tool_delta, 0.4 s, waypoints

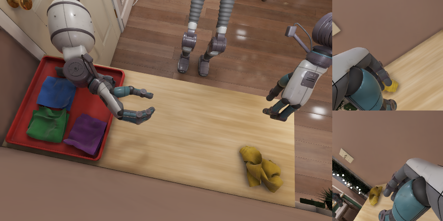R -42 593 206, 97 23 10, 11 1 -99, 32, tips 21 32 153, 30 84 154, 6 84 155. L 369 572 200, -9 99 -7, 28 9 96, 32, tips 21 -32 153, 30 -84 154, 6 -84 155. Base. Camera 765, 3 96 29, 100 -3 0

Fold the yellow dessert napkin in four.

R502500506500504499501t500500500i500500500m500500500 L500500500500500500501t500499500i500500500
